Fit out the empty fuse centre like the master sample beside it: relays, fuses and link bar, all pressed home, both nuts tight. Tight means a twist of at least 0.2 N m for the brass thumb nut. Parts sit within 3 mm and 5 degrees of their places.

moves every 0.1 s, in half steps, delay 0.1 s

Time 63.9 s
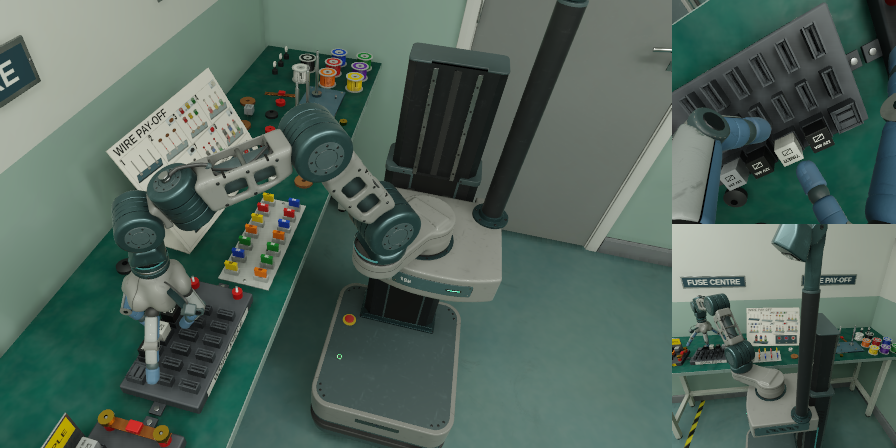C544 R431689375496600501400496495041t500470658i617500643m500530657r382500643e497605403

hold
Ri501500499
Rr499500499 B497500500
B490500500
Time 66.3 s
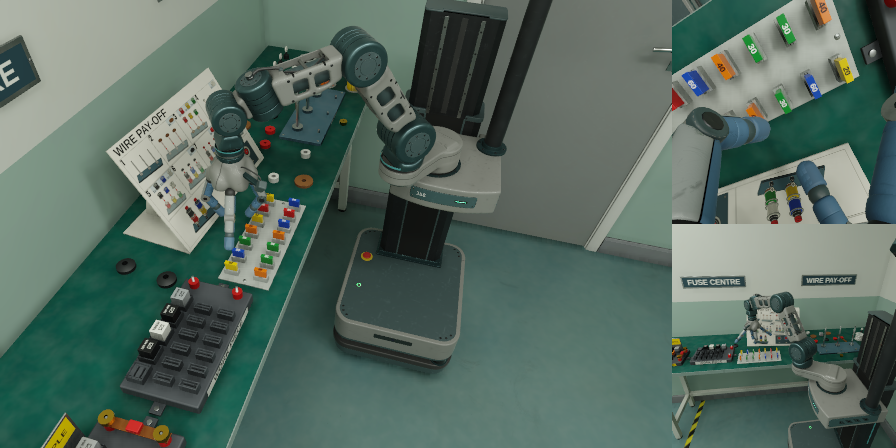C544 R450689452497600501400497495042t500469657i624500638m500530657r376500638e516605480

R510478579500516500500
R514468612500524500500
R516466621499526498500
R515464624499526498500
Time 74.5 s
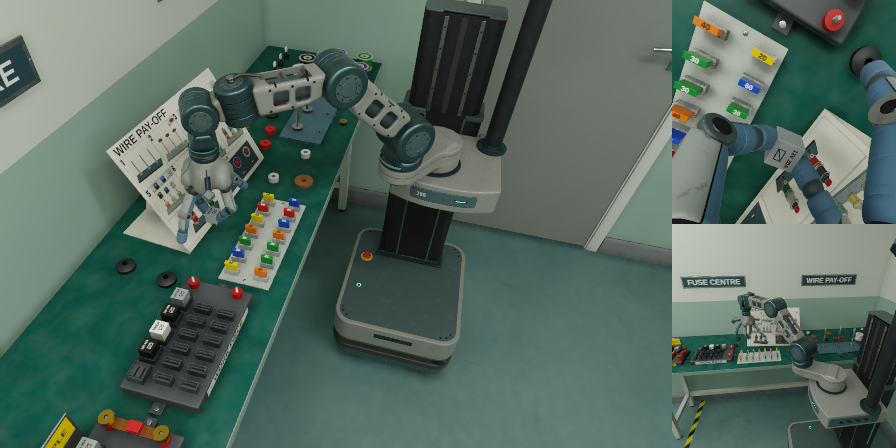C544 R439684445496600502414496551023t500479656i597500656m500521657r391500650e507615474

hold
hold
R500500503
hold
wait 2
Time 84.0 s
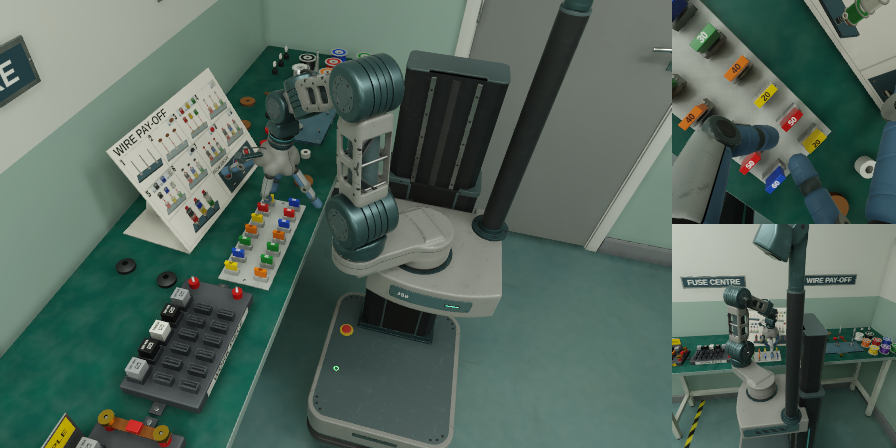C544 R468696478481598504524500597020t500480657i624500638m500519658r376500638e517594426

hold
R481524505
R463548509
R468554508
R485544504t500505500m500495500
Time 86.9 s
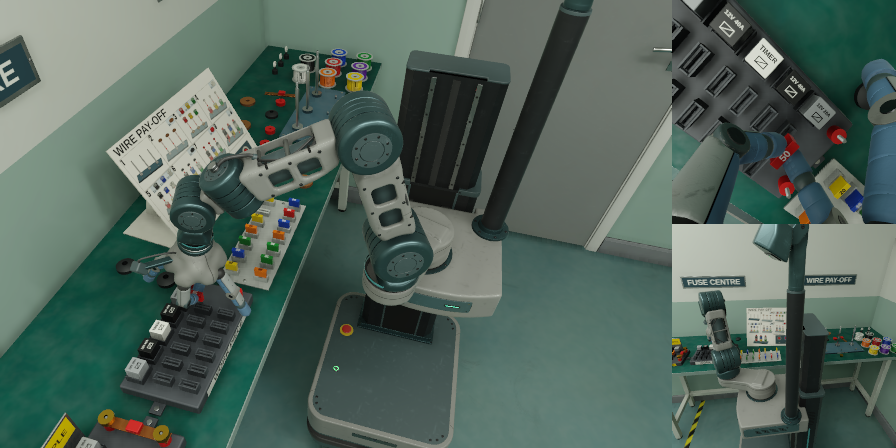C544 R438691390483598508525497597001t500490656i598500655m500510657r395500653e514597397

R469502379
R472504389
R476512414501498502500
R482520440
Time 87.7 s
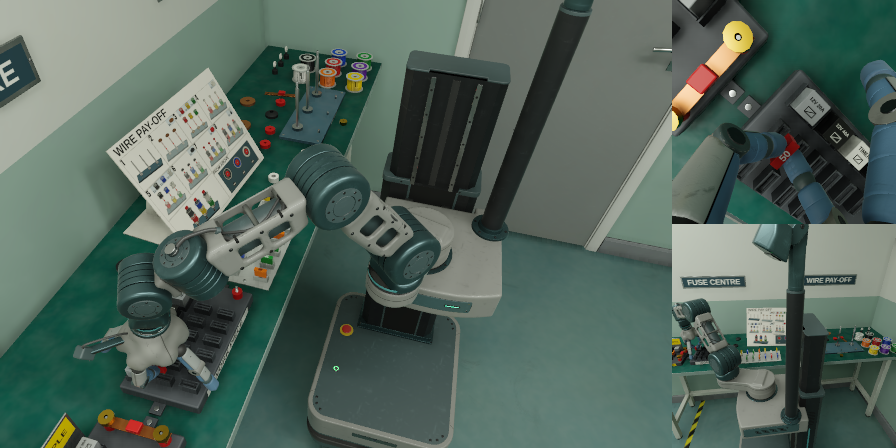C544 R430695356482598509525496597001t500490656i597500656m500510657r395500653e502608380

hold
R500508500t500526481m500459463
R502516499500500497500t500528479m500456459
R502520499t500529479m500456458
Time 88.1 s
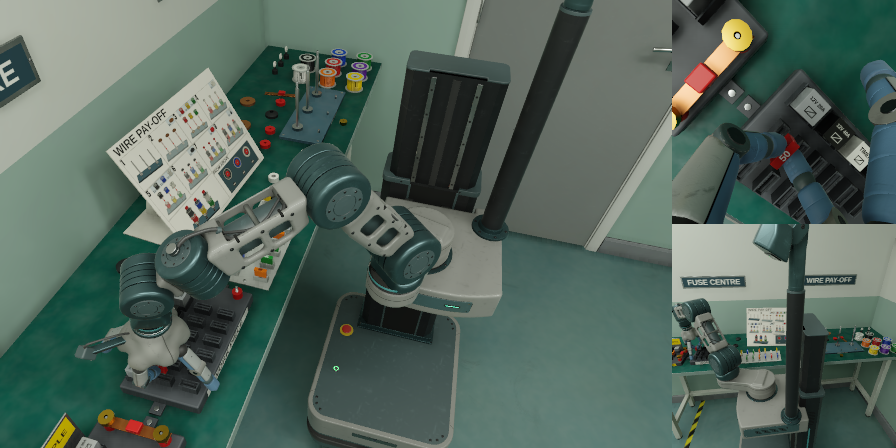C544 R430696356482598509525496597001t500490656i597500656m500510657r395500653e502608380

R502520499
R500522500
R500522500
R500516500
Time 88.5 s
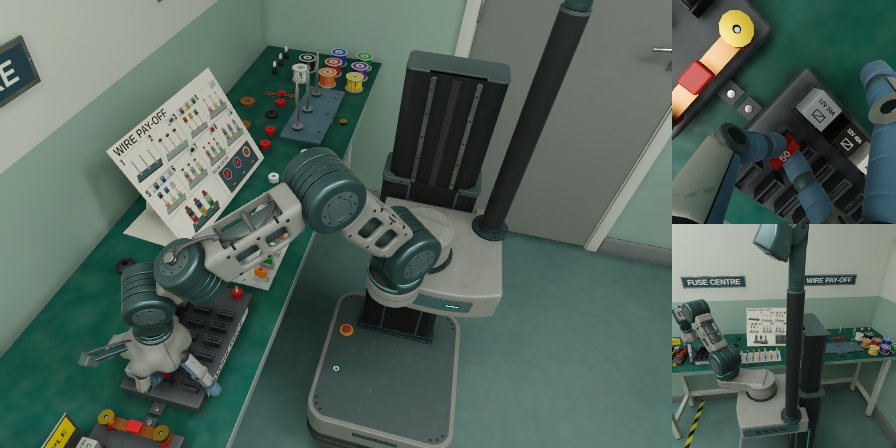C544 R430700356483598509525496597001t500490656i597500656m500510657r395500653e501609379

hold
hold
R500514500
R500522500
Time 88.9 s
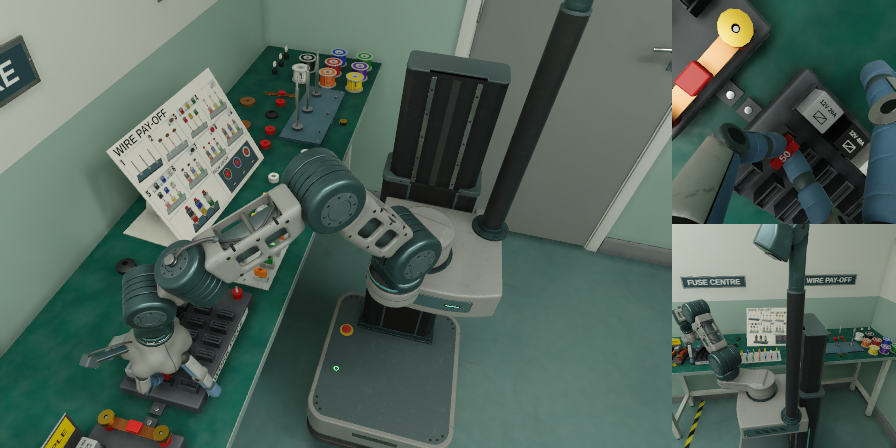C544 R430701356483598509525496597001t500490656i597500656m500510657r395500653e501610379

R500526500
R500528500502500499500t500529477m500457459
R500522500
hold
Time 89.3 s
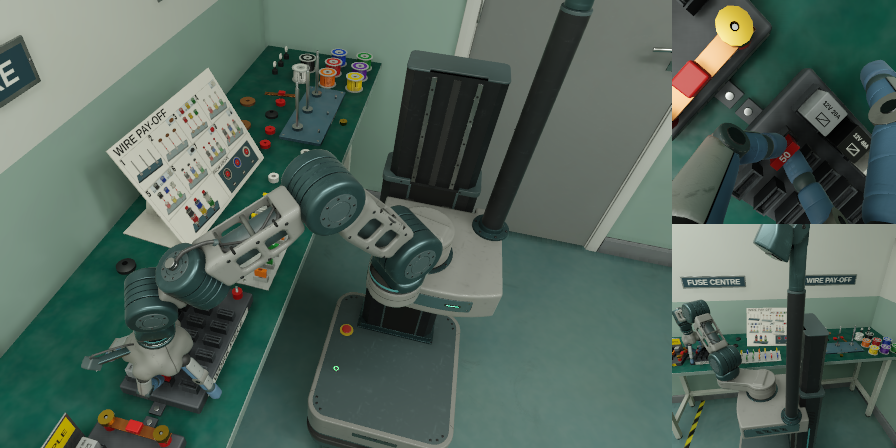C544 R430702356482598509525496597000t500491655i597500656m500510656r395500653e500610379

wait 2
R500510500t500516491m500475483
R500500500t500500501m500500501
R500498500t500498500m500502500
Rt500496499m500503499
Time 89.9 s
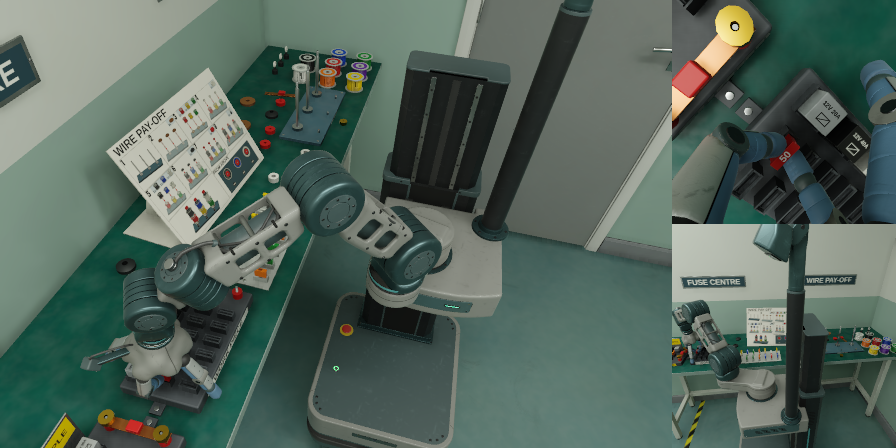C544 R430702356483598509525495597004t500489656i597500656m500512657r395500653e500610379

Rm500502499
R500494503t500501499i502500499m500500499r499500499
R501460504t500499500m500503500
R505428516t500497501i511500494m500504500r492500495
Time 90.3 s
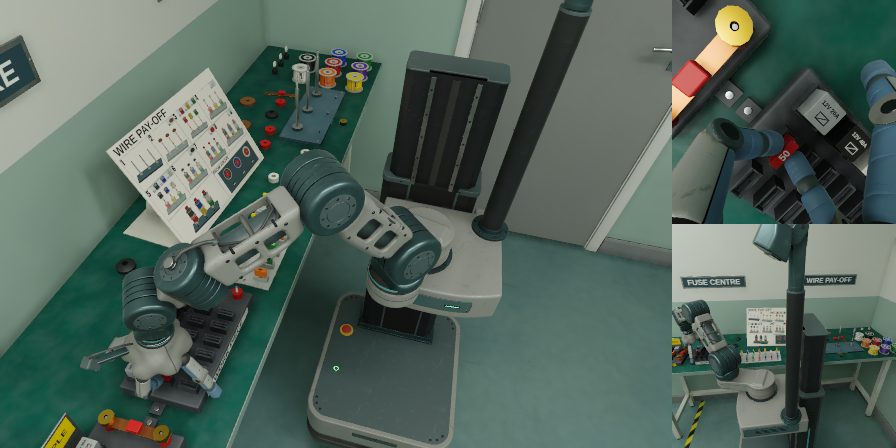C544 R430701356483598509525495597009t500486655i598500655m500514656r395500652e500610379

R517430553497500497500t500497501i511500494r491500494
R529456593497500493500t500496502i513500492m500503501r488500491
R536484618495502491500i512500492m500502501
R538504624495500491500t500498501i511500493m500502501r494500495
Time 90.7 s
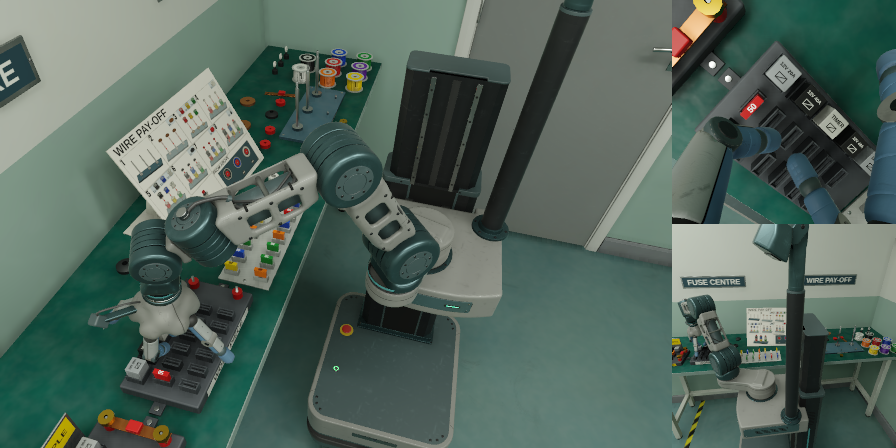C544 R434689370486599507525496597016t500483656i610500649m500518657r384500646e506603386

R539512625497500490500i508500494r494500495
R539514625497500490500i507500494r495500495
R539514625497500490500t500499500i505500495
R539514625495500491500
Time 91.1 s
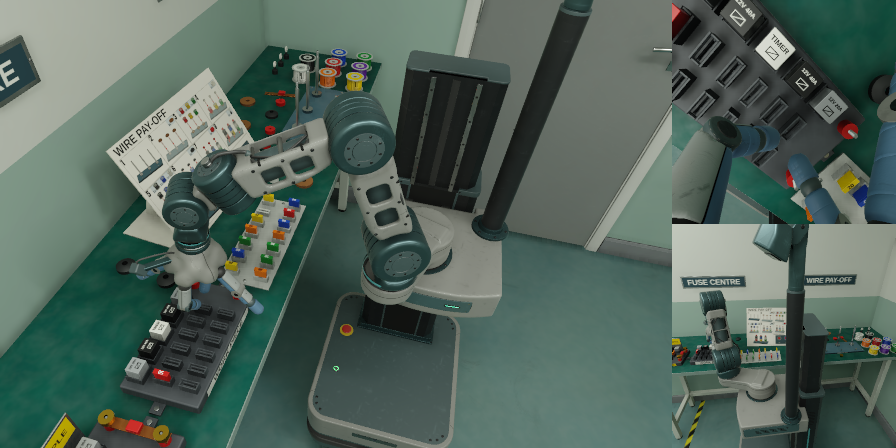C544 R443691396492600504524498597019t500481657i621500641m500519657r378500640e513597399

R538512621495500491500
R536512612497502490500r499500499
R530510591498502491500i501500499
R521508570498500494500
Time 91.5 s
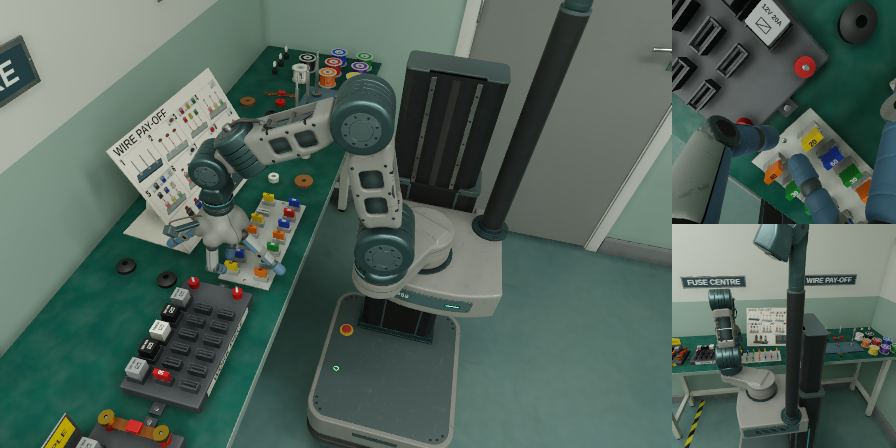C544 R451694420498600501525500597020t500481657i623500639m500519657r377500639e515595408

R511504540499500496500
hold
R500500500
hold
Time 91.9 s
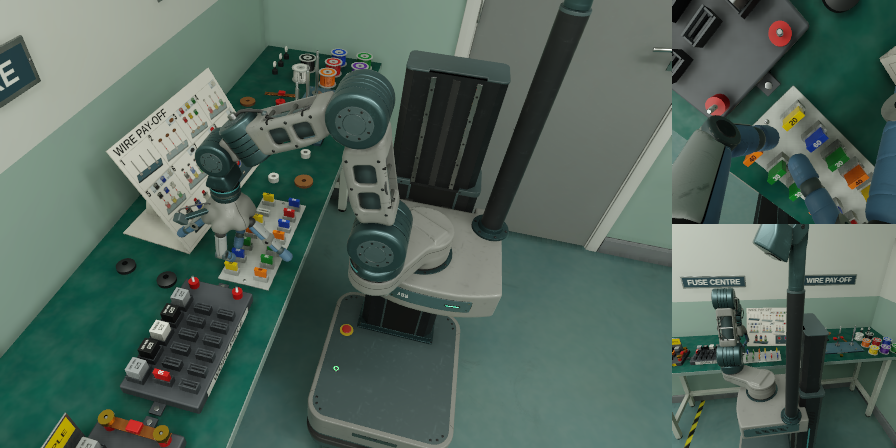C544 R453695427500600500525500597020t500481657i624500638m500519657r376500638e514595412

hold
R487528503
R477554506
R479560506
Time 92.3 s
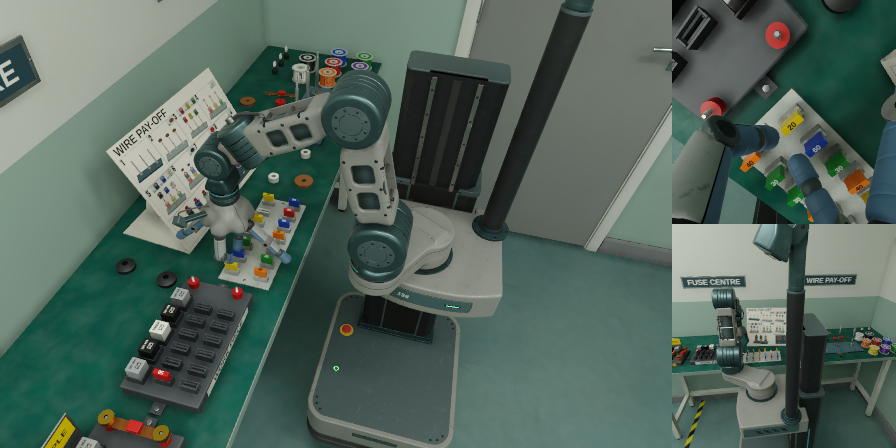C544 R451698427500600500525500597020t500481657i624500638m500519657r376500638e512595412

R490546503t500504500m500495500
R498528501
R500514500t500504500m500495500
R501502502t500504500m500495500
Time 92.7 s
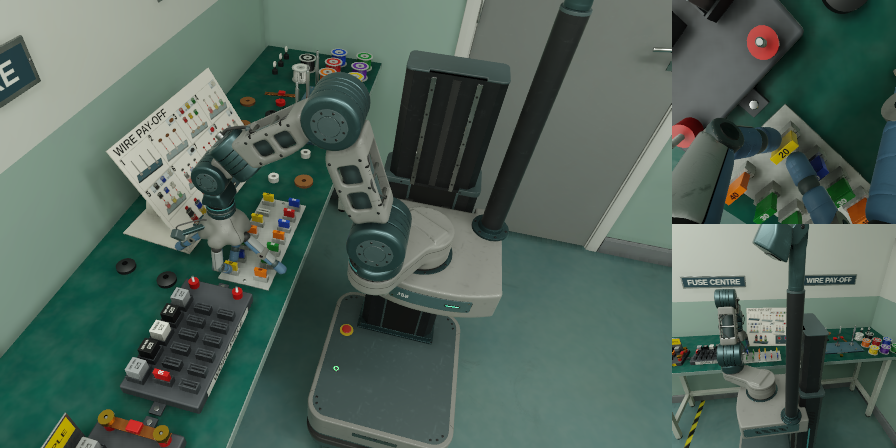C544 R449707428501600500525500597013t500484657i624500638m500515657r376500638e505598414

Rt500504500m500495500
Rt500504500m500495500
R500496500t500504498m500493496
R499464496t500514491i497500502m500478485r503500502
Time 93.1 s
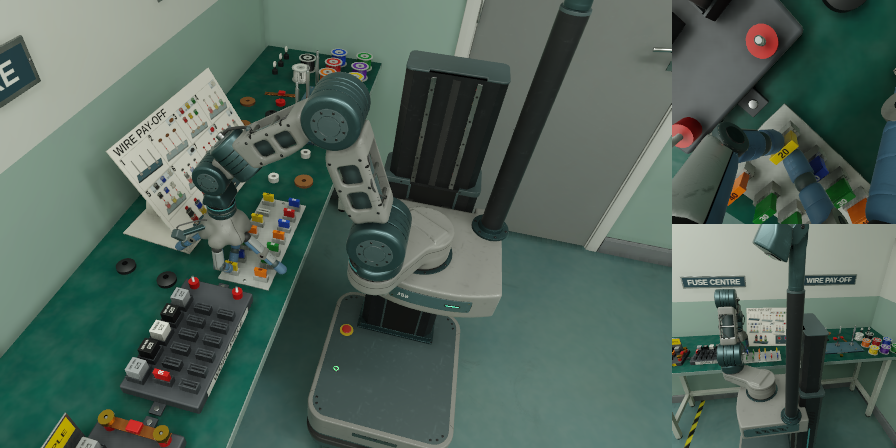C544 R449707428500600500525500597006t500487658i624500638m500512658r376500638e505598414

R496430488t500523484i494500505m500465472r506500505
R489420458t500525482i493500506m500463469r507500506
R480436424502500499500i493500505m500464470r507500505
R471464395t500523484i493500505r507500505
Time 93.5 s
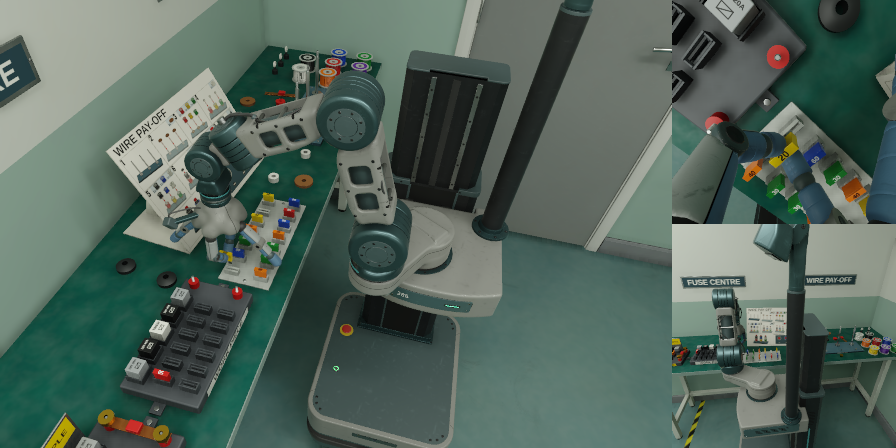C544 R448694423500600500525500597001t500489655i618500643m500510656r382500643e510596412

R467488383503500500500i493500505r507500505
R467500380i493500505r507500505
R469502379502500499500i493500505r507500505
R469502379i493500504r507500504
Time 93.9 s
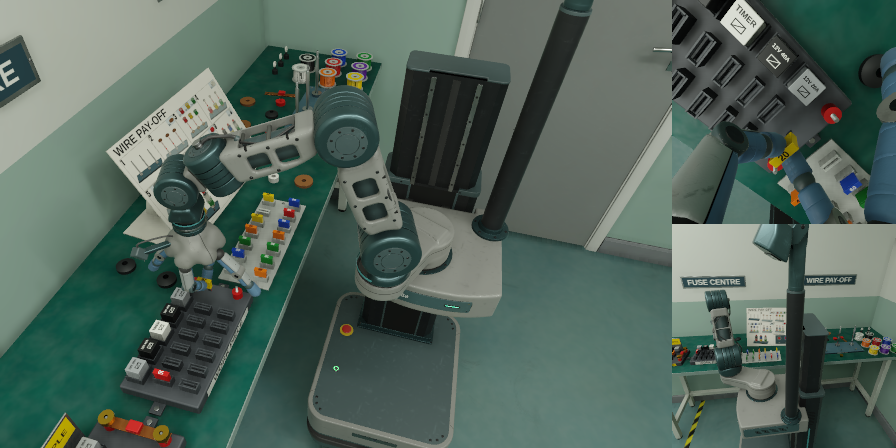C544 R441691398500600502525498597001t500489655i610500649m500510656r390500649e508598403

R467502380502498499500i493500504r507500504
R468502387i492500504r507500504
R473504396501500502500i492500504r507500503
R479512420
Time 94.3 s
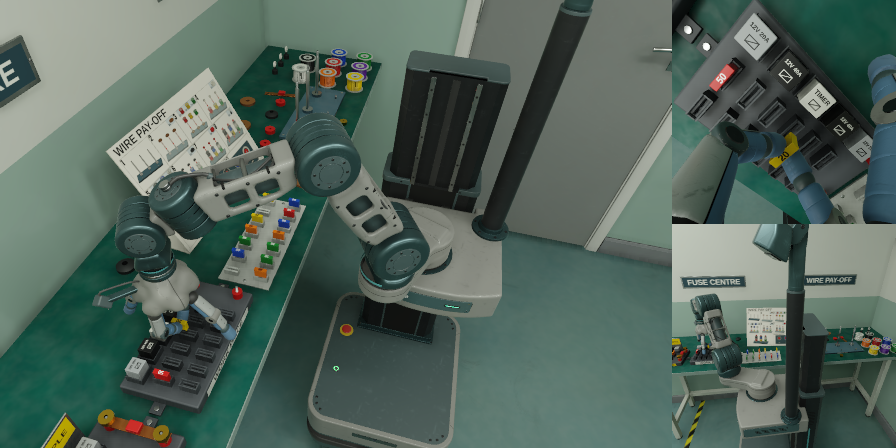C544 R434691374502600504525496597001t500489655i602500654m500510656r398500654e500604393

R486520444
R491518476
R497510493
hold
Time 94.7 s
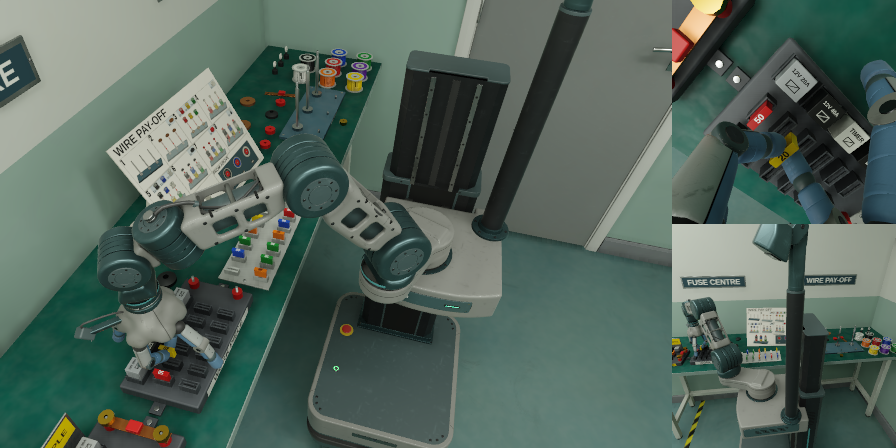C544 R432695364501600504525496597001t500489655i597500656m500510656r402500655e495609387

hold
hold
R500508503497498500500t500527480m500459463r500500501
R501514504496498501500t500528479m500458461
R501518504
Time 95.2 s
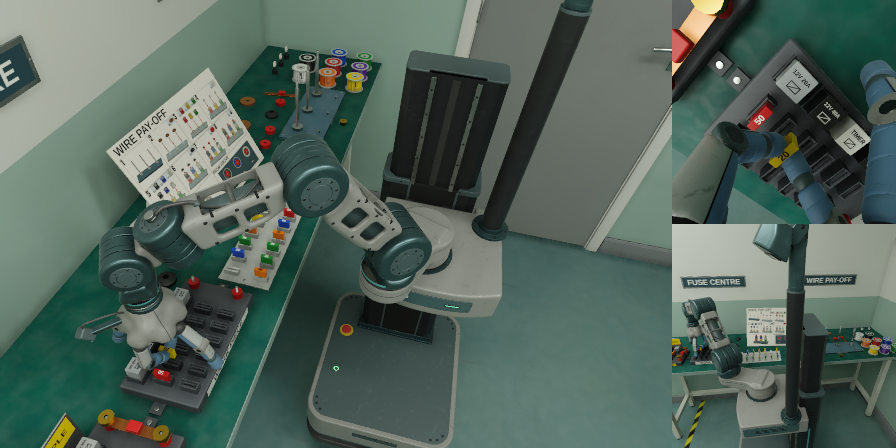C544 R432695364501600503524497597001t500489655i597500656m500510656r402500655e495609387

R501520502
R502522499
R499522498m500458460
R500516500
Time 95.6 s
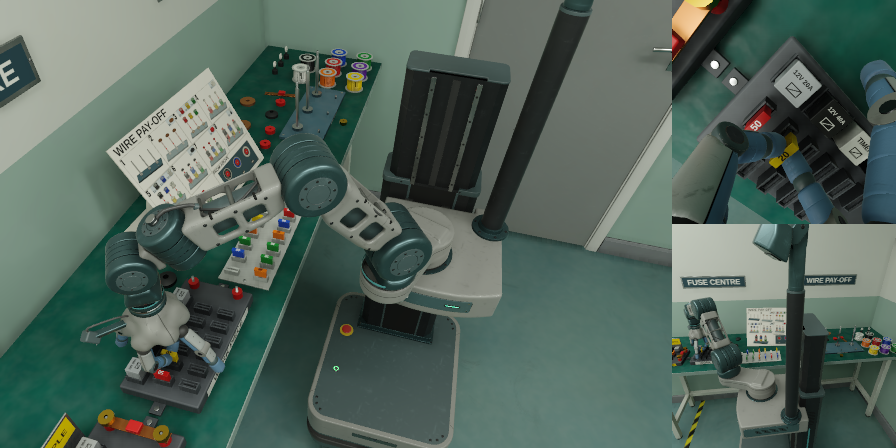C544 R432700364500600502524498597001t500490655i597500656m500510656r402500656e495609387

hold
hold
R500514500
R500520500
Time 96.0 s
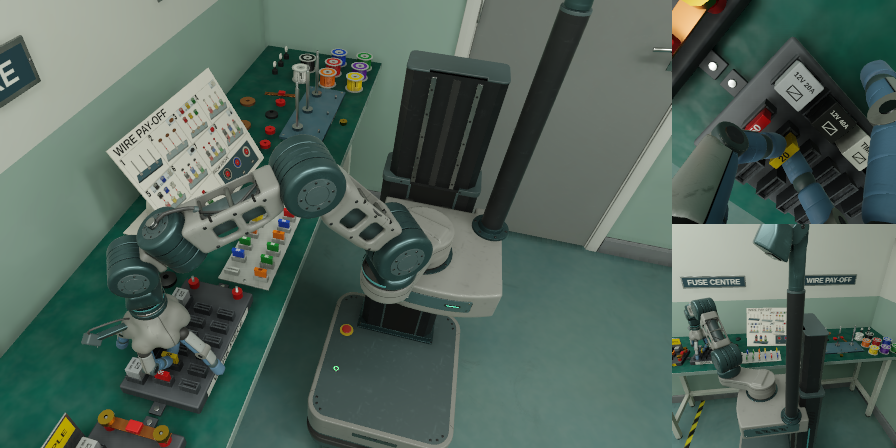C544 R432701364500600502524498597001t500490655i597500656m500510656r402500656e494610387

R500524500
R500528500
hold
hold
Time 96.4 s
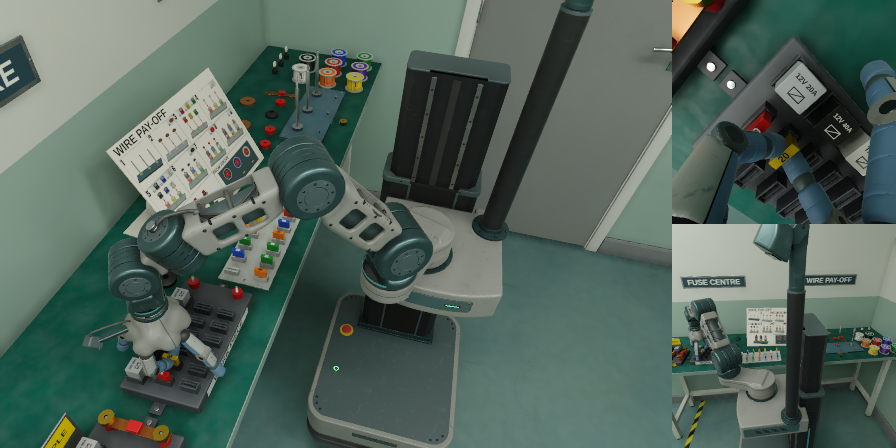C544 R432702364500600502524498597000t500490655i597500656m500509656r402500656e494610387

R500510500t500522485m500466473
R500500500t500508496m500487493
R500498500t500499500m500501500
Rt500497500m500503500
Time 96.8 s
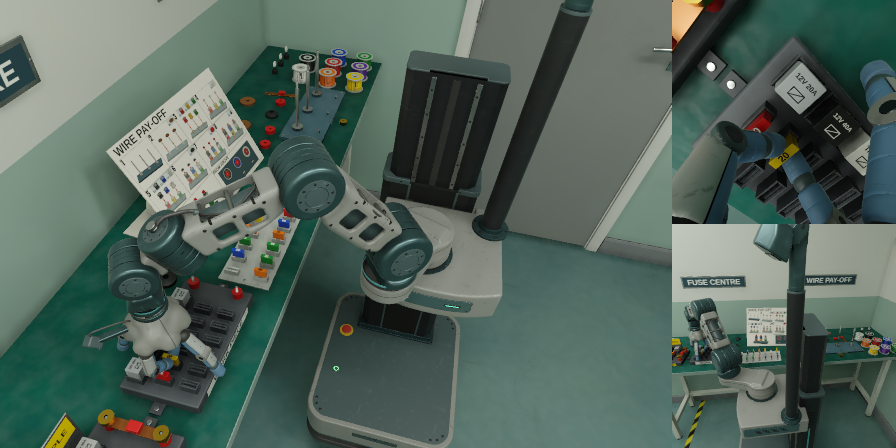C544 R432702364500600502524498597002t500489655i597500656m500510656r402500656e494610387

Rt500497499m500503499
R500494503t500501499m500499499
R501462504t500498500m500502499
R504428515t500498500
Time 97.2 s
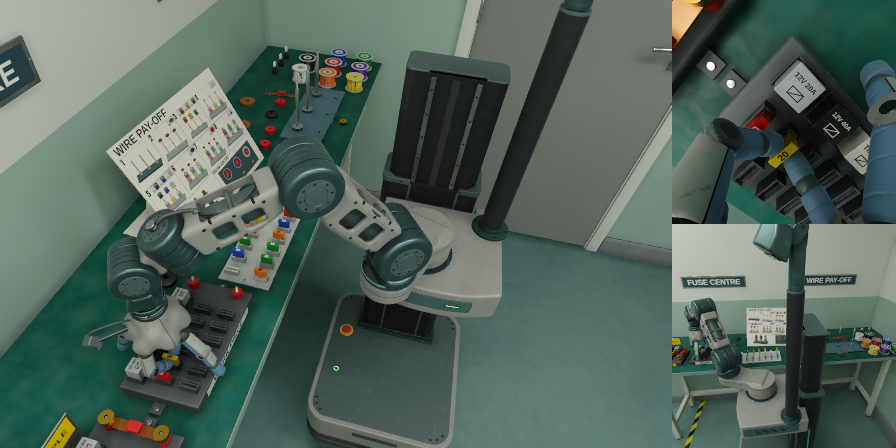C544 R432702364501600502524498597008t500486655i597500656m500513656r402500656e494610387

R517428553i502500499m500503500r498500499
R527454591t500498501i513500493m500504501r486500492
R535484616t500497502i515500492m500504502r481500488
R538502624499500498500t500497502i515500491m500504502r482500488
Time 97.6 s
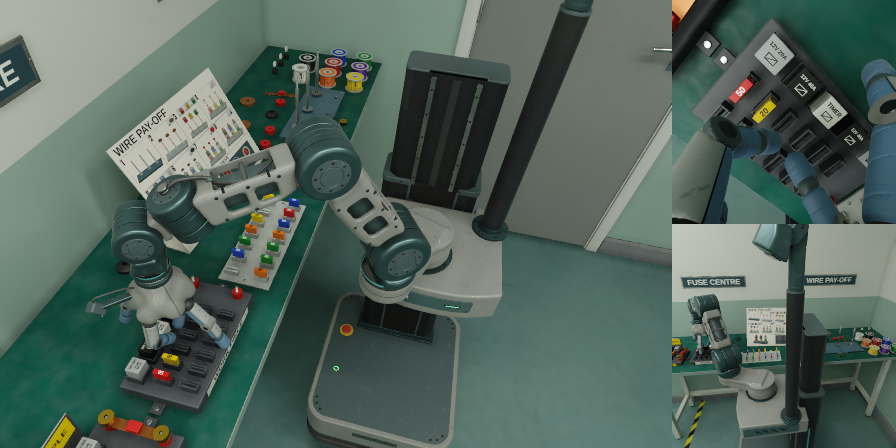C544 R435689375500600502524498597012t500484655i600500654m500515655r399500655e501603393

R539510625i514500490r487500491
R539510625i512500490r491500492
R538510624t500499501i509500492
R540512622500502500500r496500496
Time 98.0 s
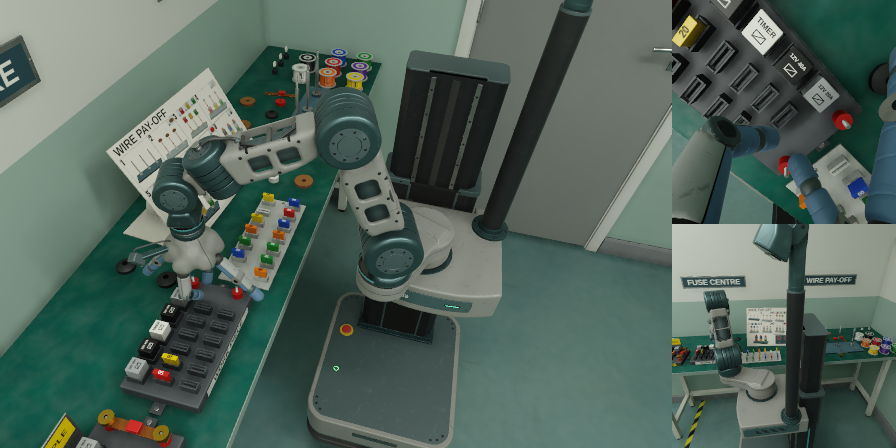C544 R443690401500600501524499597018t500481657i618500643m500519657r380500642e509597403

R539512625i503500498
R538510624
R537510619
R535510610
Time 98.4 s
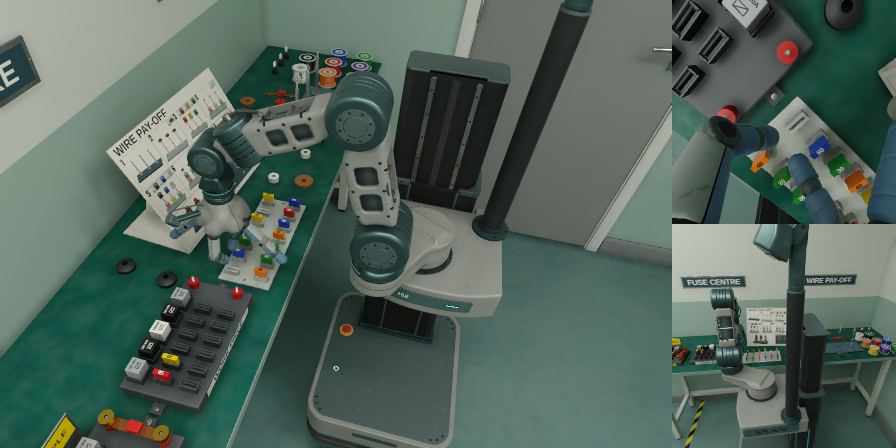C544 R451693427500600500524500597019t500480658i624500638m500519657r376500638e514595411

R530508591
R522506569500500500500
R511504540
hold
